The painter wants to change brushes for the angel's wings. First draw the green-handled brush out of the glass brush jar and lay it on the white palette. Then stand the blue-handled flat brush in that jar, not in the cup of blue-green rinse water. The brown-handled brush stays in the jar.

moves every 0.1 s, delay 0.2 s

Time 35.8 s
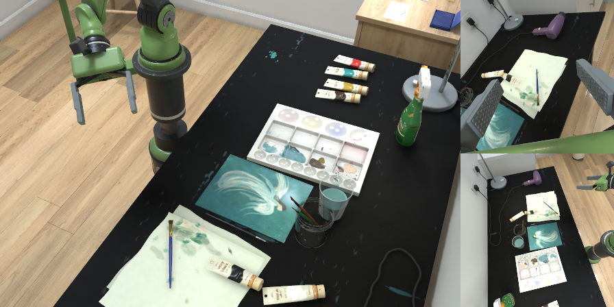C547 R437684448521549415402513484104

hold
R504501499500498501500
R510504498501494503493
R517506497502489506500
R522508496502486507495
R525509495502485508500
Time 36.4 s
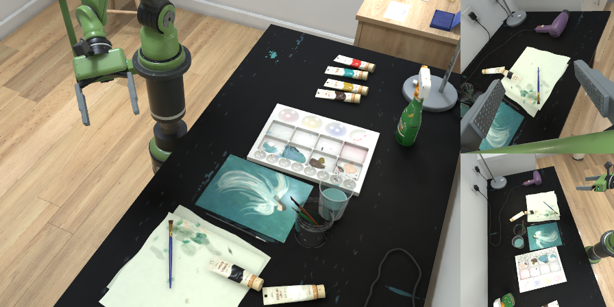C547 R440685447524551417403510478097

R526509495502484508496
R525508496502484508500
R524509496501484509496
R524509496500484509500
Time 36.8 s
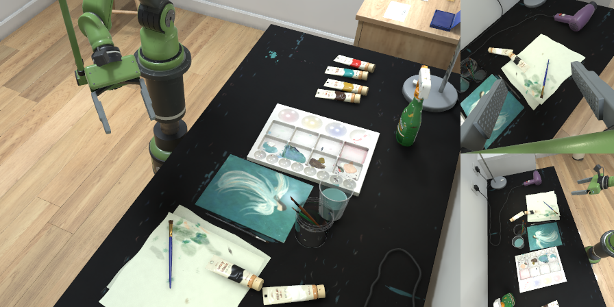C547 R450689445536557426410500456089

R524508496500484508495
R524508496500484508500
R523509496500484509496
R523509496499484509500
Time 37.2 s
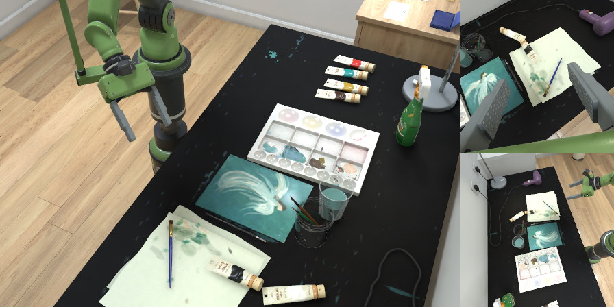C547 R461693443545563436424489436080

R523508496498484508496
R522508496498484508500
R522508496498484509496
R522508496498485509500
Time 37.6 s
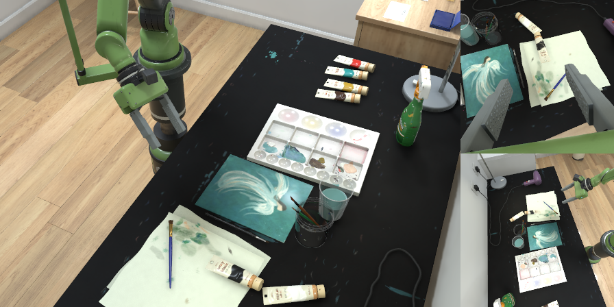C547 R471697441550568447445479420073

R522508495497485508495
R522508495497484508500
R522508495496484509496
R522508495496485509500
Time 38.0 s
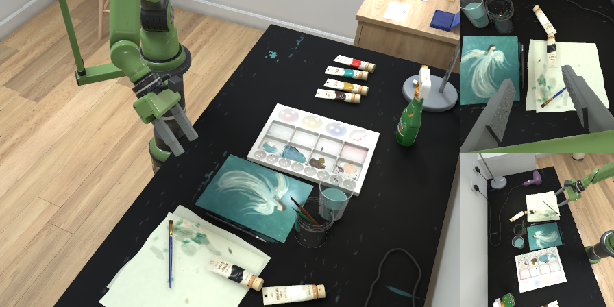C547 R481701439552573457469470410064

R522508495495485508495
R522508495495485508500
R522508495495485508496
R522508494495484508500
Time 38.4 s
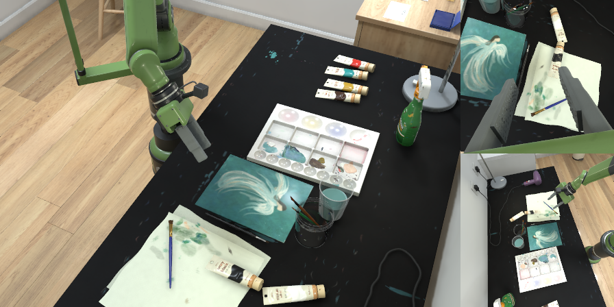C547 R491704437552578464495461408056

R522509494494484508495
R522508494494485508500
R523508494494485508496
R523508494493485507500
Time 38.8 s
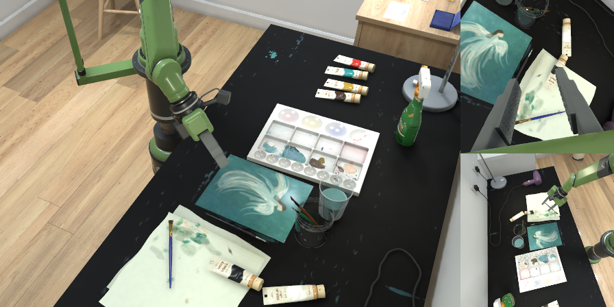C547 R501708434549582470522455414047

R523508494493485507495
R523509493493486507500
R523508492492486507495
R523508493492485507500
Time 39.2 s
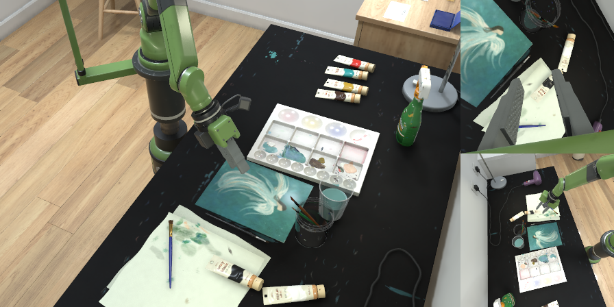C547 R511712431546584472546451426038

R524508493492485507495
R524508492491486507500
R525508491491486507495
R525509492491486507500
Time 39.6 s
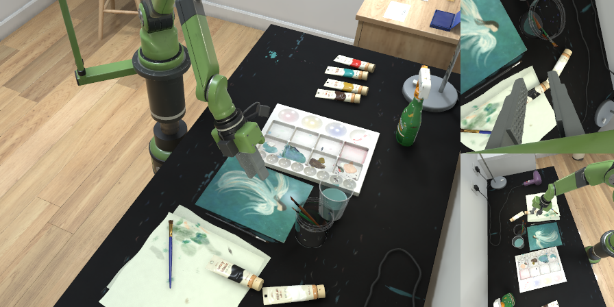C547 R521715428543586472566449445029

R524509492491486506500
R522511491491486506500
R518514491492488506500
R513514493494490506500
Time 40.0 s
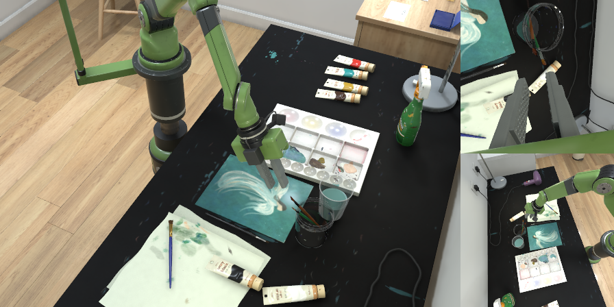C547 R532719424540586469581451468024

R508512494495493504500
R504508496497496502500
hold
hold
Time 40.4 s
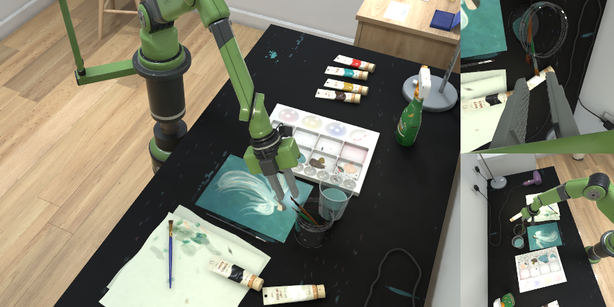C547 R537725421538586467588455484024

R500501500
R502507497502501501500
R505512494504501501500
R506513494503501501500
R505513495
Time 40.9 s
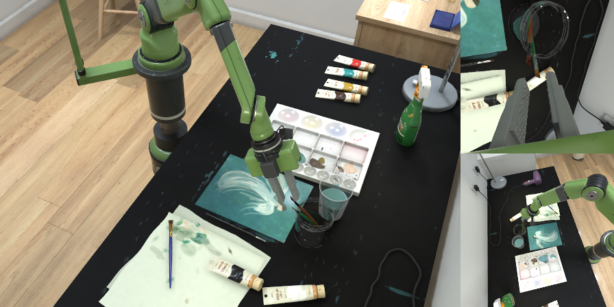C547 R538727420537587468588456484024

R505511496501500500500
R504510496
R504510497
R504509497
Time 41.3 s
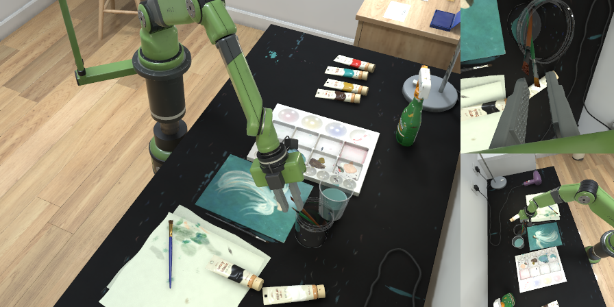C547 R540732418536589471589458481024

R503505498
hold
R500500500
R500500500500500500476
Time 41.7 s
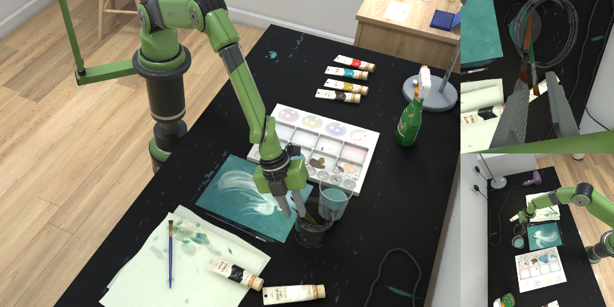C547 R541736417536589471589458481024

hold
hold
hold
hold
hold
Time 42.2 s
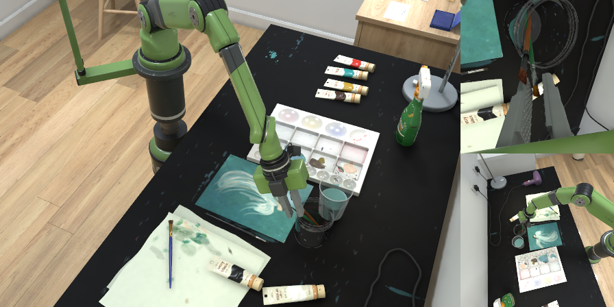C547 R542736417536589471589458481009

hold
hold
R499497500499500502500
R498494499498500505500
R498493499498500506500
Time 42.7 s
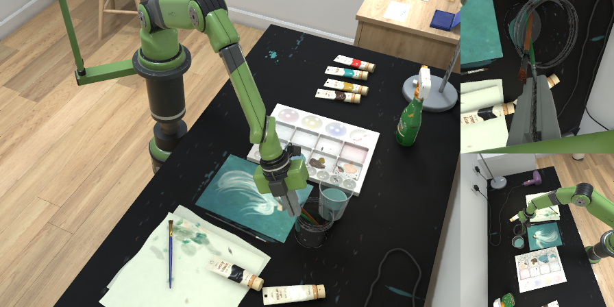C547 R542736417536589471589458481003

R497491497497499505500
R494483494498500503500
R491474492
R489471491500500501500
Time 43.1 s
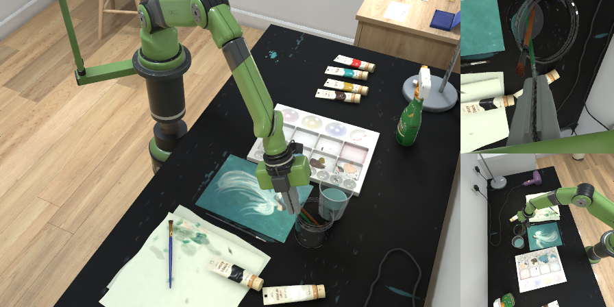C547 R541733416530590468592464484003

R489470491
R491467492
R493465494501500500500
R499468505503503497500
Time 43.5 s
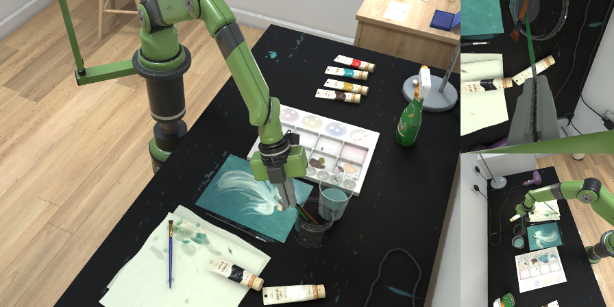C547 R536721413528590467592465484003

R504473518506507495500
R509488530508510493500
R512501538510511492500
R513509541511512491500
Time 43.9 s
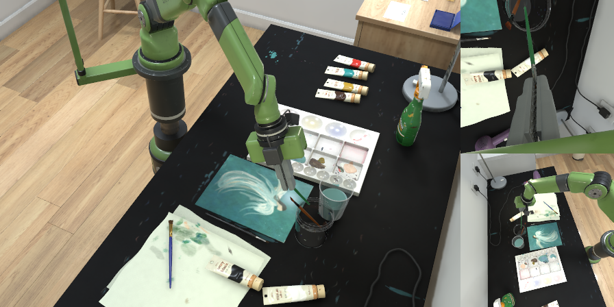C547 R535707415530590470590463477003

R513511542512512491500
R512513540511512491500
R512515539511512491500
R512517538511512491500
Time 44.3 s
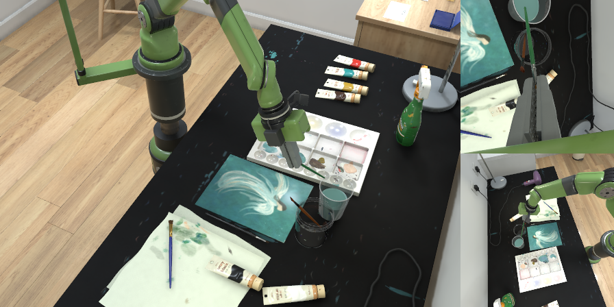C547 R541709432537590478579457456003

R512518537511512491500
R512518536511511491500
R511517535510511491500
R510516532510511492500
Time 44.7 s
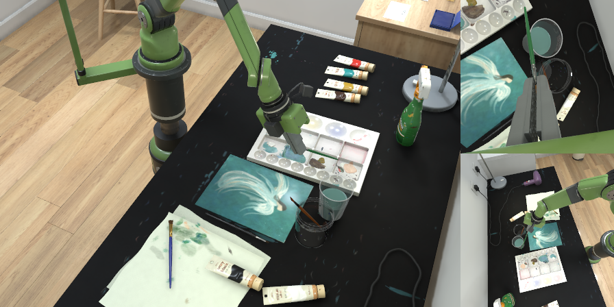C547 R546716449546587484562456435003

R510515529509510493500
R510515528509509493500
R509514527508509493500
R509516528509510492500
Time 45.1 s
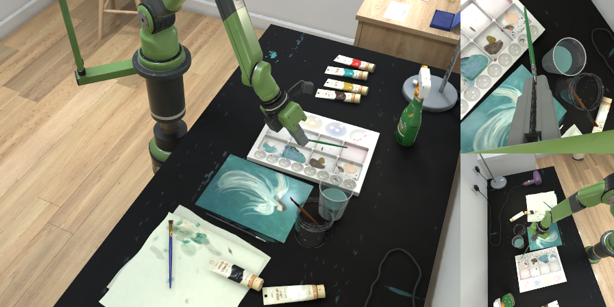C547 R551724463554583489545460420003

R510518530510511492500
R511519530510512491500
R511520531510512491500
R511522531511512491500
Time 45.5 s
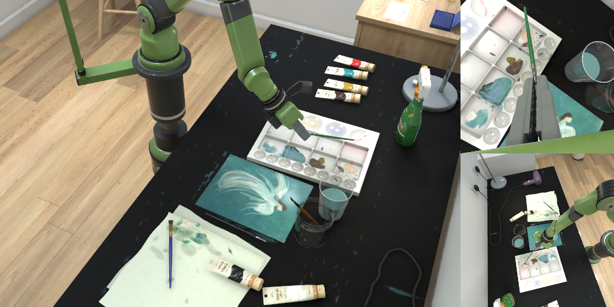C547 R555731476562578491528468410003

R511524532511512491500
R510524531510512491500
R510524530511512491500
R509523527510512491500
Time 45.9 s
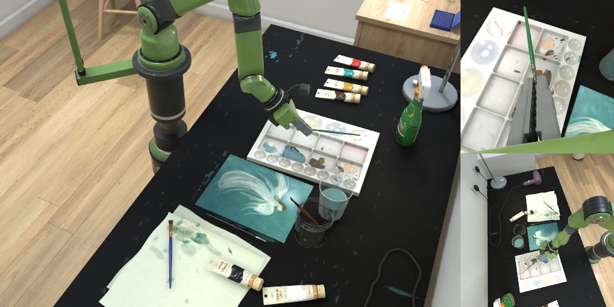C547 R560741490570570491507480402003

R508521524509510492500
R506516519507508494500
R504511513505505496500
R502505506
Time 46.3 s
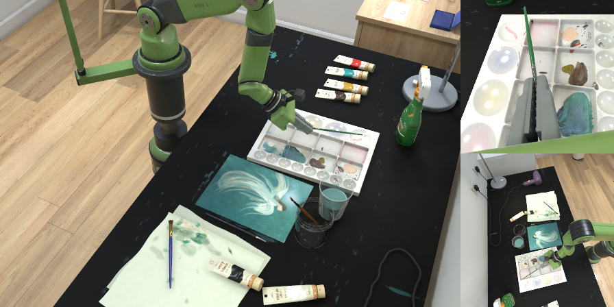C547 R564751502577562488488495401003

hold
R501500500500500500500
hold
R500501500
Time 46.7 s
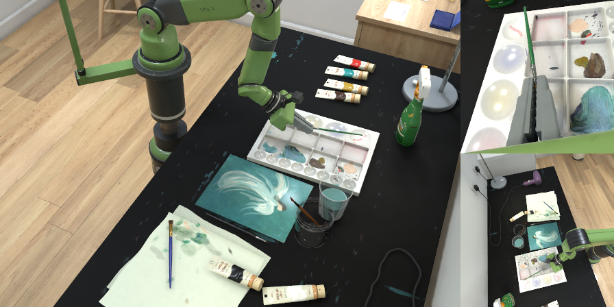C547 R565754505579560487484500401003

R499507500
R499514499499500500500
R499515499
R499512499
R499510499
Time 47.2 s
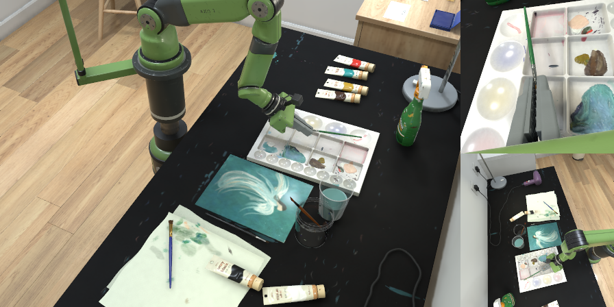C547 R565757505579560486484499401003

R500509500
hold
R500501500
hold
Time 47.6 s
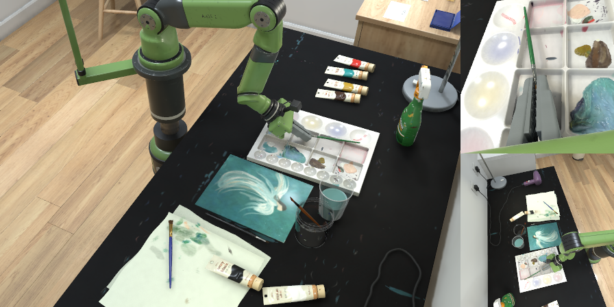C547 R565762505579560486484499401003

hold
R499500500500499499510
R498499500
hold
R500499500
